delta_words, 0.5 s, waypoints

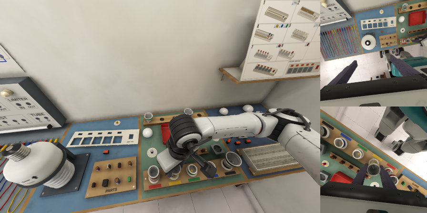R 56 471 146, 0 100 0, -84 0 -55, 45. L -368 100 79, 0 100 0, 99 0 10, 128. Base. Head -6 43. Camera 550, 0 68 73, 100 0 0

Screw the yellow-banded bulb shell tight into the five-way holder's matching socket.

R down 3 cw 62 close 10 L right 0 B500500500
